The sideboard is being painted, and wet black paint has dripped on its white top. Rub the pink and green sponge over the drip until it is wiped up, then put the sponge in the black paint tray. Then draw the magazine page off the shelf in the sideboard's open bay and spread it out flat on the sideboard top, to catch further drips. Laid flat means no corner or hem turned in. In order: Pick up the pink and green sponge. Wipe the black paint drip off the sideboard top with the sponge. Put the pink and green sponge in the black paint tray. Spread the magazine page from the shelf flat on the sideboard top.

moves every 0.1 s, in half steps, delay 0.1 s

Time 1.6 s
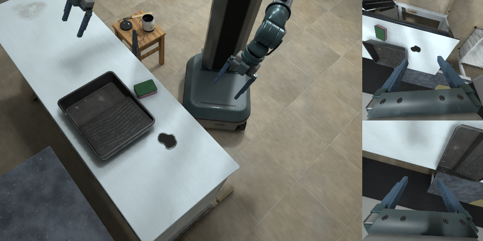C562 R407704456450582472566515427080e459652488 L546709397462591481578520441080e581652432

R471462531471522515500 L405478561483518514500
R473460531471522515500 L405478563483518514500
R475462530473520512500 L403476563483518514500
R480468524479516510500 L405476561481518512500
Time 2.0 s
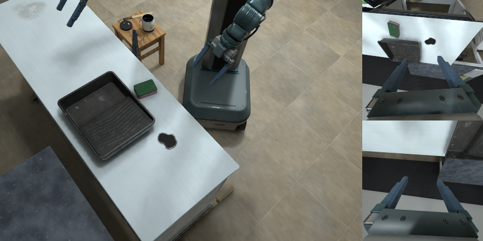C562 R400697462439571465553504415080e460652497 L525705410452584476568518429080e570652446

R487478515487510507500 L405474561481518512500
R497488506492504503500 L405474561481516512500
L405472561481516512500
L405470561479516512500
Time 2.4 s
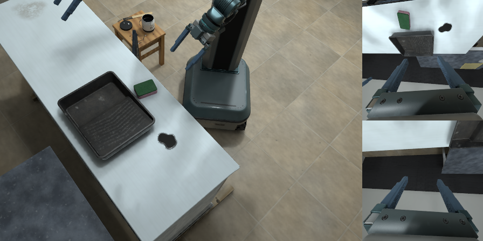C562 R398694463435567463549500413080e461652499 L507701421444578471559513420080e561652456

L407470561479516512500
L407470561479516512500
L416472554481514510500
L432476544485510507500
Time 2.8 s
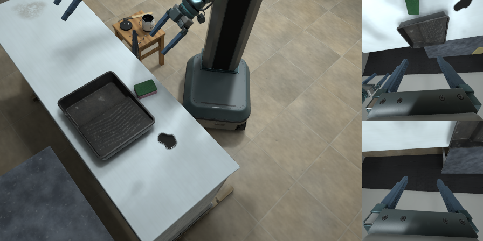C562 R398694463435567463549500413080e461652499 L487695433435569467548504413080e549652468

L459482530491506507500
L483490514
hold
hold
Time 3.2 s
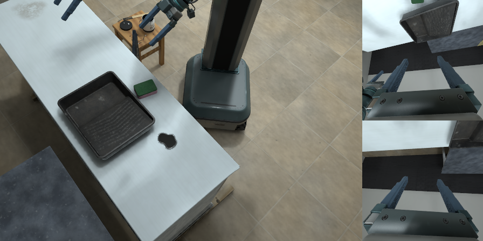C562 R399694463435567463549500413080e461652499 L479692438432565466545500411080e542652474

hold
hold
hold
R504496502
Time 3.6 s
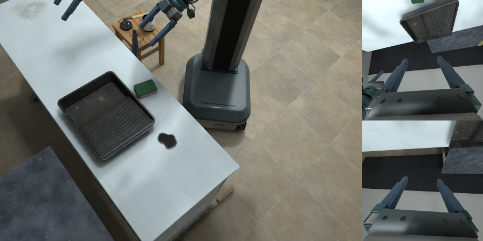C562 R398694463435567463549500413080e461652499 L479692438432565466545500411080e542652474

hold
hold
hold
hold
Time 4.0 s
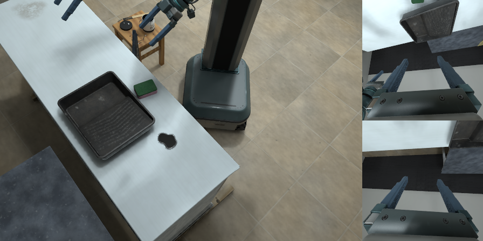C562 R399694464435567463549500413080e461652499 L479692438432565466545500411080e542652474

R502500502 L502502502
R502508502e502514500 L502510502e500514502
R502518502e502522500 L502520502e500522500
R502526502e500530498 L502528502e500530500
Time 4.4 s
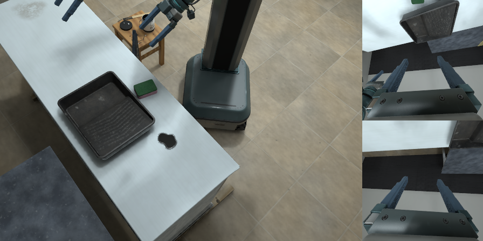C562 R399696464435567463549500413080e461654499 L479695438432564466545500411080e542654474

R502534502e500538498 L502536502e500538500
R502542502e500542498 L502542502e498542500
R502548500e498546496 L502550500e496546498
R502556500e493546495 L502556500e494546497
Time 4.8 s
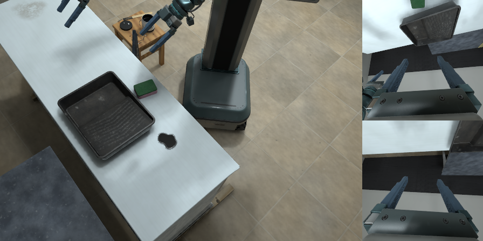C562 R399704464435567463549500413080e461661499 L479702438432565466545500411080e542661474

R502554502500500502500e496546496 L502554500e496546496
R504550502e498546498 L504552502e498546500
R504546502e500546500 L504548502e500546500
R502550500e498546498 L502550502e498546500
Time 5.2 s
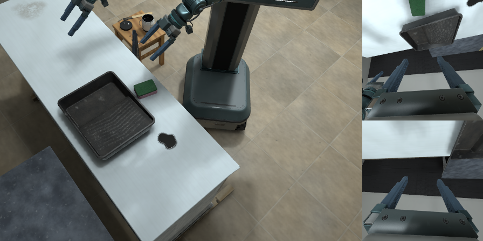C562 R399715464436568464549500413080e461671499 L479713438433566466545500411080e542671474

R502550500e496546498 L502550502e498546500
R502548502e498546500 L502550502e498546500
R502548502e500546500 L502548502e498546500
R502548502e498546500 L502548500e498546498
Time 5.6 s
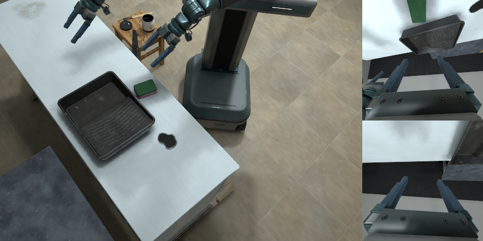C562 R399725464436568464549500413080e461681499 L479723438433566466545500411080e542681474

R502550500e498546498 L502550500e498546498
R502550502e498546500 L502550500e498546498
R502548502e498546500 L502550502e498546500
R502548502e498546500 L502550502e498546500
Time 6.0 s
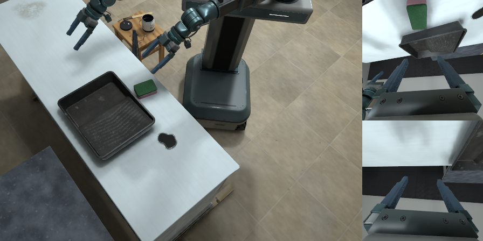C562 R399735464436568464549500413080e461691499 L479733438433566466545500411080e542691473

R502548500e498546498 L502548502e498546500
R502548500e498546498 L502548502e500546500
R502550500e498546498 L502550502e498546500
R502548502e500546500 L502548502e498546500
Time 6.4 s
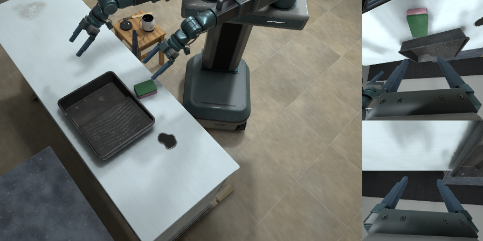C562 R399745464436568464549500413080e461701499 L479743438433566466545500411080e542701474

R502546502e500546500 L502548500e498546500
R502548502e498546500 L502550500e498546498
R502550502e498546498 L502550500e498546498
R502548500e498546500 L502548502e498546500
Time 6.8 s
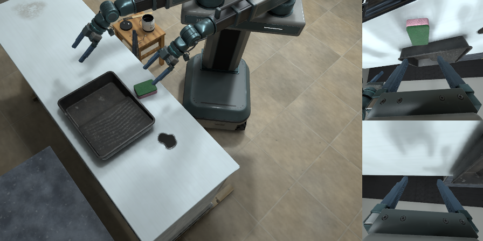C562 R399756464436568464549500413080e461713499 L479755438433566466545500411080e542713474

R502548500e498546500 L502548502e500546500
R502546500e500546500 L502546502e500546500
R502540502e502546502 L502542500e502546502
R502532502e504540504 L502532500e504540502
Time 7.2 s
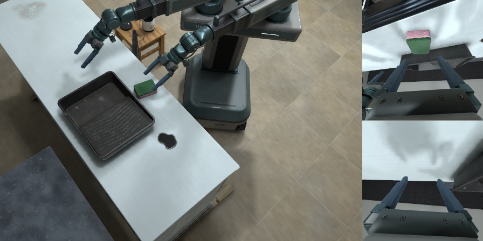C562 R399765463436568464549500413080e461721499 L479763438432565466545500411080e542721474

R502522502e502528502 L502522500e502528502
R502510500e500514500 L502510502e500514500
L502502502
hold
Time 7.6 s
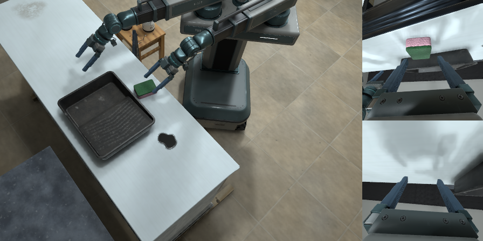C562 R399769464435567464549500413080e461727499 L479768438431564466545500411080e543727474

hold
L500500500500500498500
L492512503503500492500
L484524503507500485500
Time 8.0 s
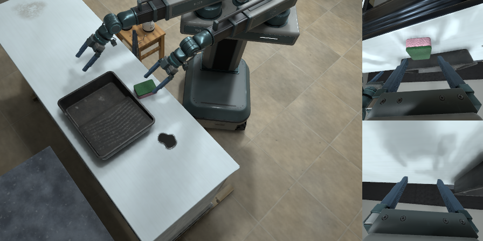C562 R399769464435567464549500413080e461727499 L479768438432565466545500411080e542727474

L482534502510500479500
L486534501510502477469
L492528501508502481500
L496520500507500485500
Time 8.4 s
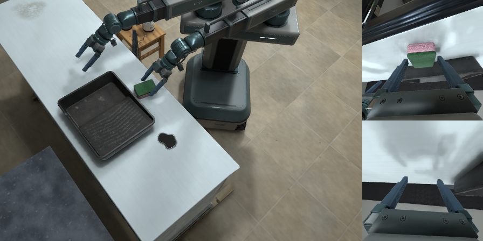C562 R399769463435567464549500413080e461727499 L475776438443577472544500410080e532727470

hold
L502502500502500498500
hold
L502498500
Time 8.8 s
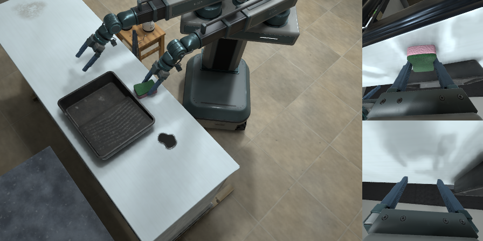C562 R399769464435567464549500413080e461727499 L475777438446580473544500410051e529727469

hold
hold
L500486500495500509500
L502472496491500517500
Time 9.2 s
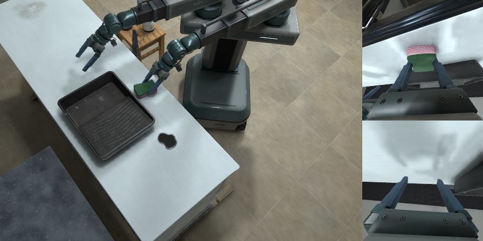C562 R399769464435567464549500413080e461727499 L475777438446580473544500410051e530727469

L516466478490500519500
L534468457492500519500
L555478437495502512500
L567488424
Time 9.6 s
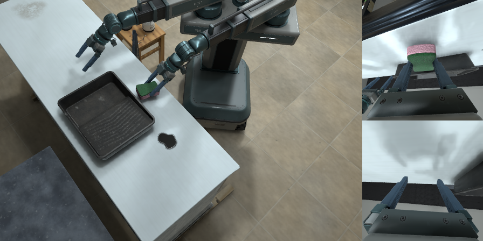C562 R399769463435567464549500413080e461727499 L479771432436570468544500410051e537727468

L573496419
L575498417
L575498417
L573498415
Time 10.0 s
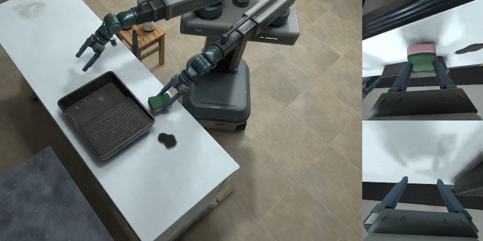C562 R399769464435567464549500413080e461727499 L495771415436570469544500410051e551727454

L568498412500502500500
L558500408500502498500
L524504406502500496500
L488510411503500492500
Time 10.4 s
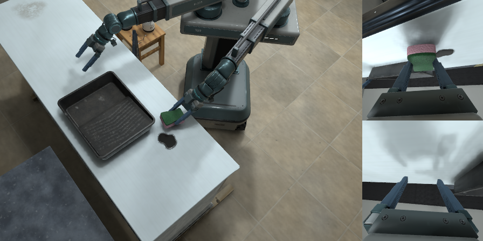C562 R399769463435567464549500413080e461727499 L507772393436571470543500410051e561727433

L470520432507500485500
L469528463508500481500
L475526486508498479500
L486520497507498483500
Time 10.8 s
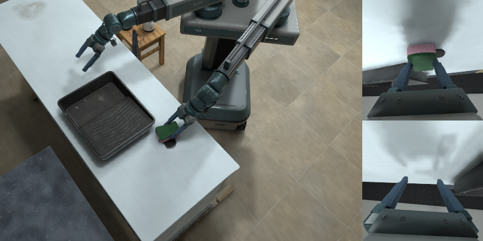C562 R399769463435567464549500413080e461727499 L501776383444578474542500409051e553727421

L494510501503500490500
L498504502502500496500
L498500502
hold
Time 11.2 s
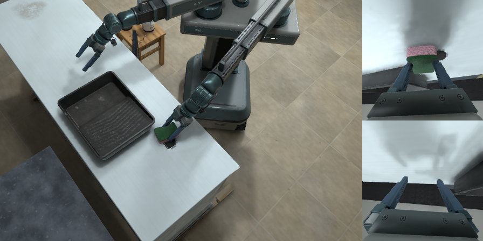C562 R399769464435567464549500413080e461727499 L500779383449582475543499410051e547727419

hold
hold
L477498490
L456498480502502502500
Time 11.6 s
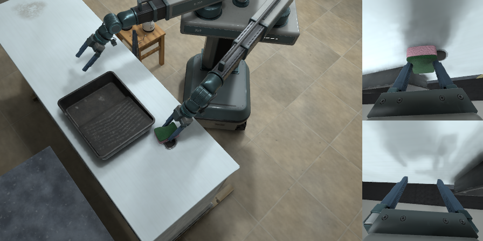C562 R399769464435567464549500413080e461727499 L500779383449582475543499410051e547727419

L456498478
L476498484
L504498498500500500500
L527498508
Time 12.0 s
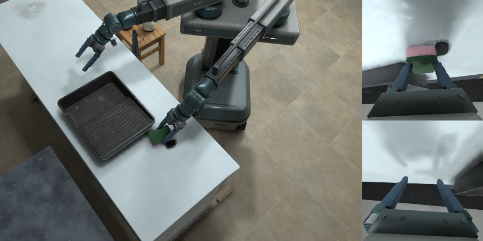C562 R399769464435567464549500413080e461727499 L494779379449583476543500410051e541727414

L545496514
R502496502 L554496517
L541498512
L518498502
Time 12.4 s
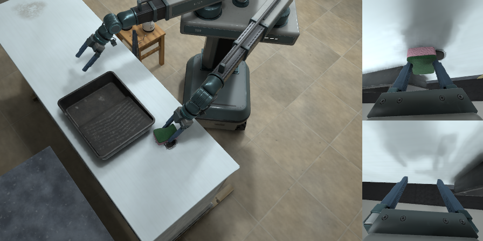C562 R399769464435567464549500413080e461727499 L501779382448582476543500410051e547727417

L489498489
L470496481498500502500
L472480480495500512500
L487464485490500523500
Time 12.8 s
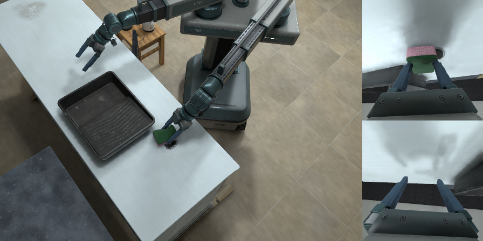C562 R399769464435567464549500413080e461727499 L498778379448582475543500410051e547727415

L512462477490500523500
L529472463491500515500
L534492455498500502500
L533510461503500492500
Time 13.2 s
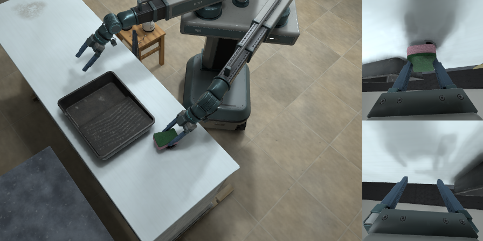C562 R399769464435567464549500413080e461727499 L501773373438573471543500409051e553727413

L524524478509500483500
L512530495510500477500
L498520500507500483500
L488508499
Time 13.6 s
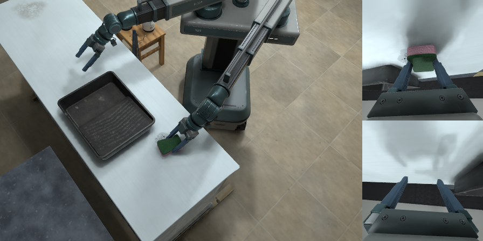C562 R399769464435567464549500413080e461727499 L504778369448582476542500409051e551727405

L482500498502500498500
L482498500
L499498506
L518498516
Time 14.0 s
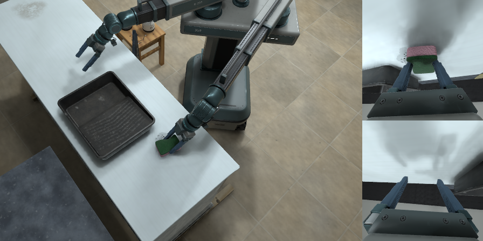C562 R399769464435567464549500413080e461727499 L502779368449582476543500410051e548727404

L536496525
L547496528
L534498523
L511498511
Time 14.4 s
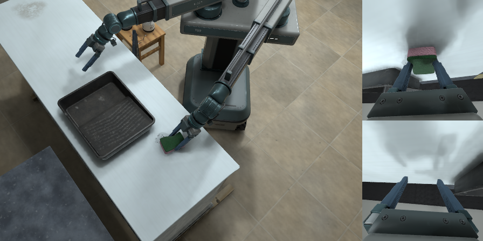C562 R399769464435567464549500413080e461727499 L509779372448582476543500409051e553727408

L482498498
L463498489
L467498491
hold
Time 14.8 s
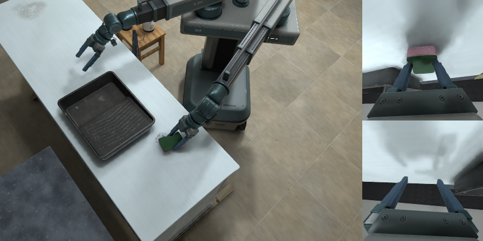C562 R399769464435567464549500413080e461727499 L504779371449583476543500410051e550727407

hold
hold
hold
hold
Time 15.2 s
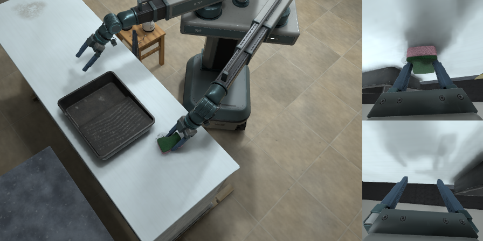C562 R399769464435567464549500413080e461727499 L504779371449583476543500410051e550727407

hold
hold
hold
L465496491
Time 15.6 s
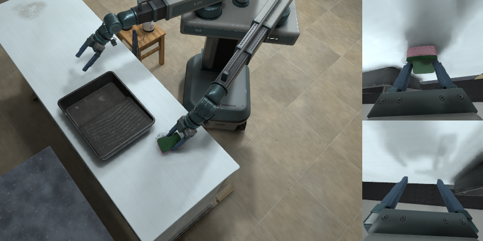C562 R399769464435567464549500413080e461727499 L504779371449583476543500410051e550727407

L440496483
L447496487
L480496502
L518496520
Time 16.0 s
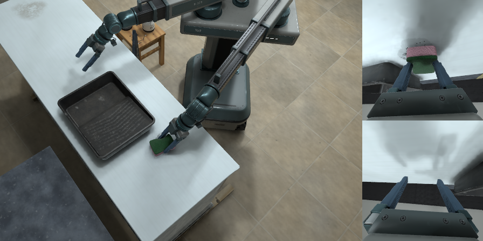C562 R399769464435567464549500413080e461727499 L496779369449583476543500410051e543727404

L545496534
L564496542
L566496542
L543496530500500500500
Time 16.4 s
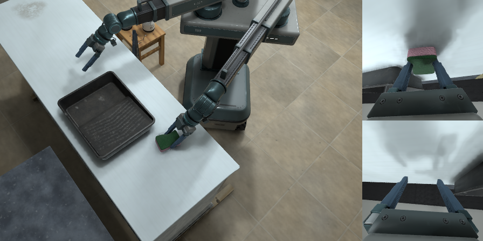C562 R399769464435567464549500413080e461727499 L505779375448582476542500409051e549727410

L511498515
L472498499
L442498485
L424498477
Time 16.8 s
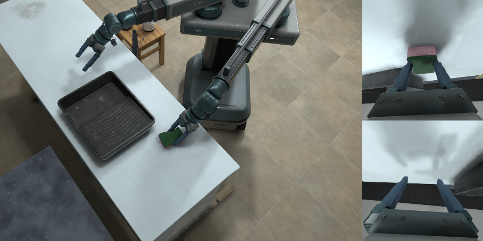C562 R399769464435567464549500413080e461727499 L503779376449582476543500410051e549727412

L426498477
L451496488
L480496502
L518496520
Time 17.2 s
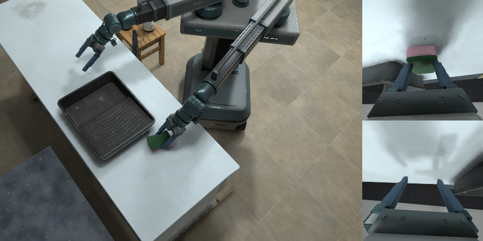C562 R399769464435567464549500413080e461727499 L493779373449583476543500410051e540727408

L545496534
L564496544
L564496542
L541498530
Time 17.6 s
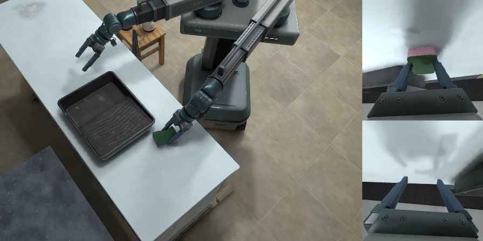C562 R399769464435567464549500413080e461727499 L501779379448582476543500409051e547727414

L511498515
L472498499
L444498485
L429498472
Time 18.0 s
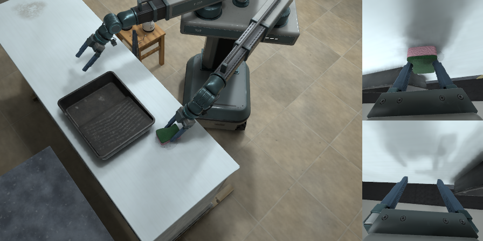C562 R399769464435567464549500413080e461727499 L499779380449582476543500410051e546727416

L435498466
L459496474
L491496487
L531496505
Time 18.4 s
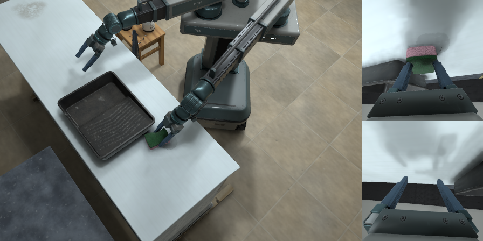C562 R399769464435567464549500413080e461727499 L491779375449583476542500409051e538727410

L560496519
L579496525
L577496525
L552498515
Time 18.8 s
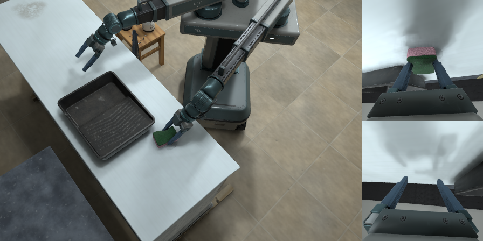C562 R399769464435567464549500413080e461727499 L502779379448582476542500409051e547727414

L520498502
L482498484
L457498468
L438498459
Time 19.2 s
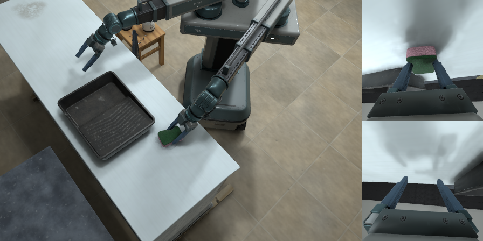C562 R399769464435567464549500413080e461727499 L504779378449582476542500409051e551727414

L436498462
L459496474
L493496487
L531496505
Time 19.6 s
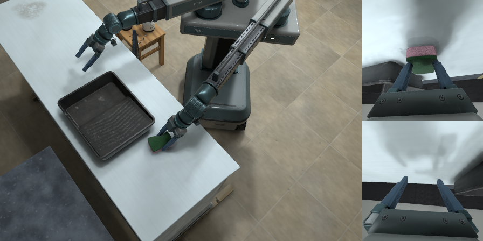C562 R399769464435567464549500413080e461727499 L494779371449583476542500409051e541727406

L554496515
hold
L510496501
hold
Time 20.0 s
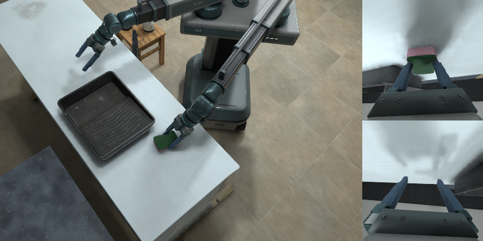C562 R399769464435567464549500413080e461727499 L501779373448582476542500409051e547727409

hold
hold
hold
hold
